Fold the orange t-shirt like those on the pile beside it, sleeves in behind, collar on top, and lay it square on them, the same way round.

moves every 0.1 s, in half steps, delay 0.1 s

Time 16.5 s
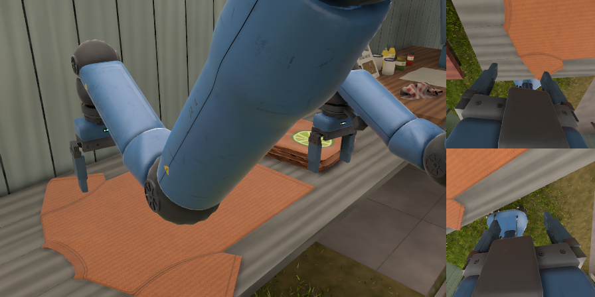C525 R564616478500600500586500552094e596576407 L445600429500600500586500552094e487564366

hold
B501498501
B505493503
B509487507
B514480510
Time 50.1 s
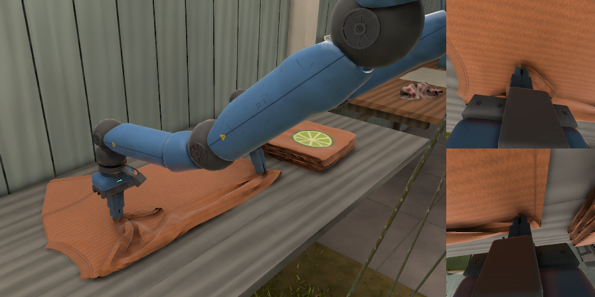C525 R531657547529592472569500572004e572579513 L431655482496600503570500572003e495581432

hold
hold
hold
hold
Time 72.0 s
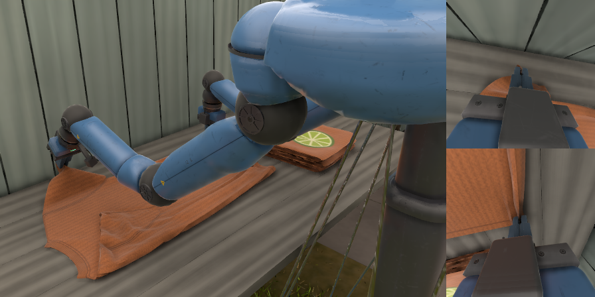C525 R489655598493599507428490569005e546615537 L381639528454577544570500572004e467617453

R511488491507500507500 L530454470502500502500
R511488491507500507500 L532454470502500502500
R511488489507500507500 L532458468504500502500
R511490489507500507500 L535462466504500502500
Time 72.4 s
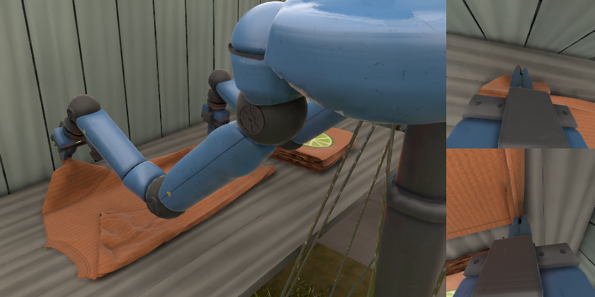C525 R491652597488599511429483568004e549619535 L388630522453575546570500572004e470621450

R511492489507500507500 L535464466502500502500
R513492492507500507500 L535466464501500504500
R513492492507500507500 L537466462503500504500
R511492489507500507500 L539468463
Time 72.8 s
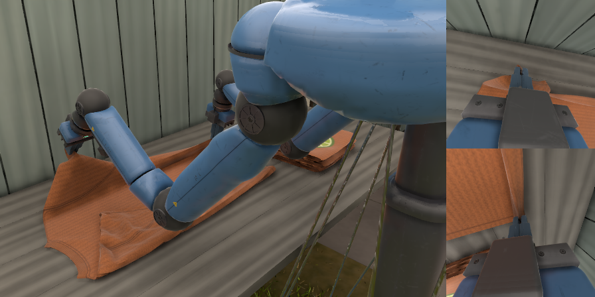C525 R494651594482597517430476567004e553624531 L396622514451573547570500572004e474626446

R511492489507500507500 L535472464502500502500
R507496493 L521484476
R502498498502500502500
hold
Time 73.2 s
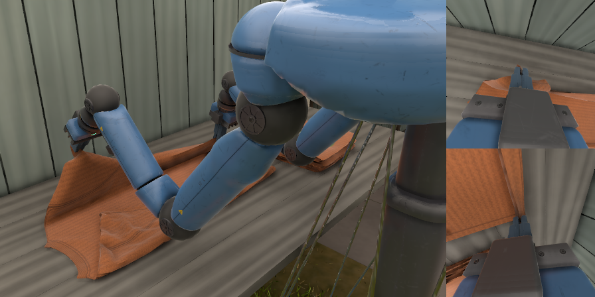C525 R496649593479595521431470566004e557628527 L402617508450572548570500572004e477629442

hold
hold
hold
L502498500
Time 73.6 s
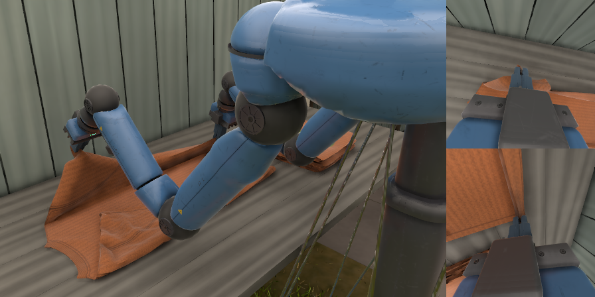C525 R496649593478595521431470566004e557628527 L401618508450572548570500572004e477629442

L502498500
hold
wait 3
R500500500 L500500500
R500502500e502496498 Le502496496
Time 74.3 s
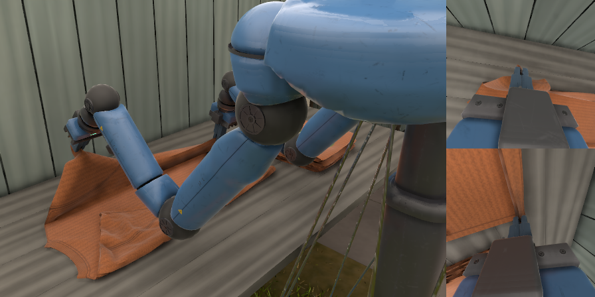C525 R496649593478595521431470566004e557628527 L402618508450572548570500572004e477629443

Re504490497 Le507492495
Re505486495 Le509488493
Re507484493 Le511486491
Re507480493 Le511484489
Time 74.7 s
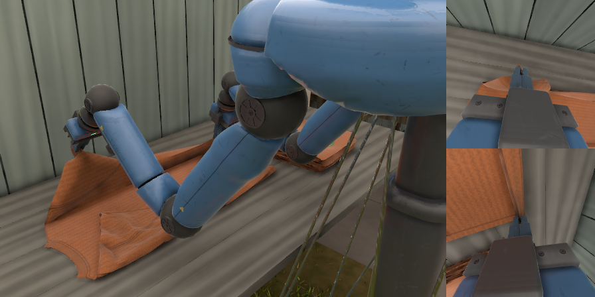C525 R496650593478595521431470566004e558625526 L402618508450572548570500572004e479627441

Re507476493 Le514480488
Re509474491 Le516478488
Re509472491 Le516476486
Re509470491 Le516474486
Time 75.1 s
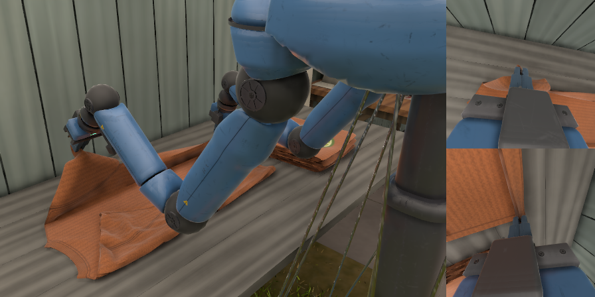C525 R496650593478595521431470566004e559619524 L402618508450572548570500572004e482622439

Re507468491 Le516472486
Re507468493 Le516472488
Re507468493 Le514472488
Re507468493 Le514470488
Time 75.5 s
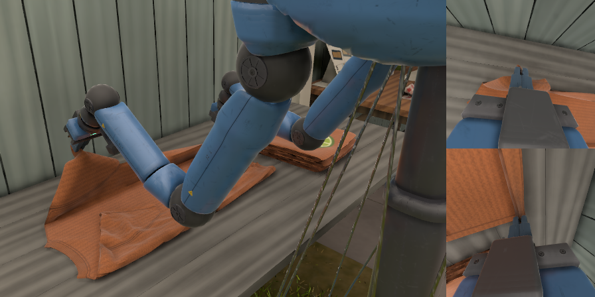C525 R496650593478595521431470566004e561612523 L402618508450572548570500572004e485615436

Re507466493 L500500500e514470488
Re505464495 Le513468490
Re505464495 Le513468490
Re504464497 Le511468489
